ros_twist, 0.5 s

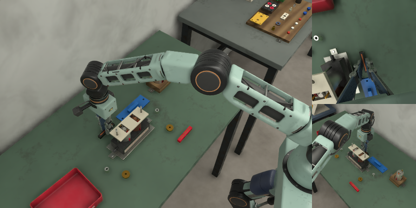R 700 -20 884, 0 0 -100, 94 -35 0, 12. Base. Camera 333 531 1841, 19 -59 -79, -95 -31 1

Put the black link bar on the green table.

twist: {linear: {x: -0.001, y: -0.001, z: -0.001}, angular: {x: 0.00, y: -0.01, z: 0.00}}
gripper: {position: 0.024}
cmd_vel: {linear: {x: 0.000, y: 0.000}, angular: {z: 0.000}}
